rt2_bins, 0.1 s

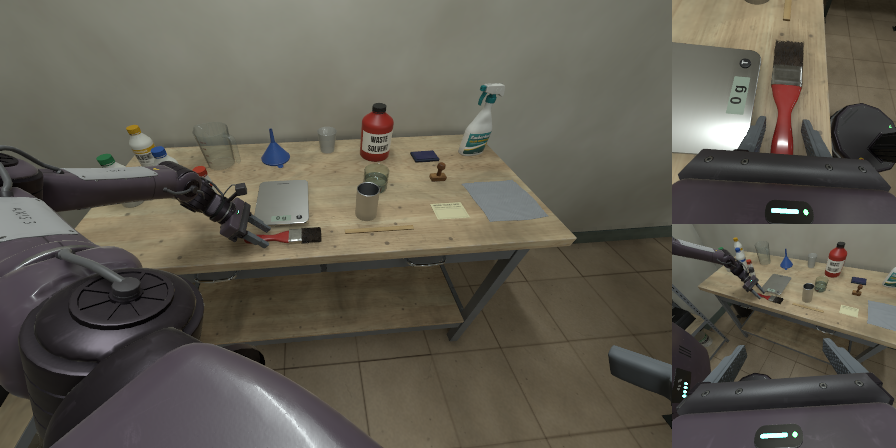R 347 -81 399, 25 76 -60, 95 -30 1, 110. L 386 547 18, 46 -45 -77, -70 -71 0, 50. Camera 116 54 595, 54 45 -71, 64 -77 0

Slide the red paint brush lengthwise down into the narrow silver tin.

0 128 128 128 128 128 128 0 128 128 128 127 128 128 231
